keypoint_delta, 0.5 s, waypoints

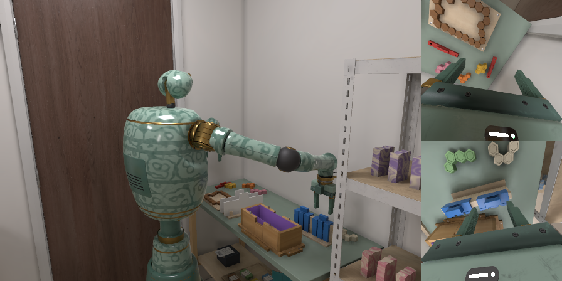R 486 595 1275, 0 100 -1, 54 0 -84, 64. L 4 520 1879, 0 100 0, -68 0 73, 110. Base. Camera 747, 0 21 98, 100 2 0

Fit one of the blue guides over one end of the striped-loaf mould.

R502540496499499502502500504 L500500500 B500500500
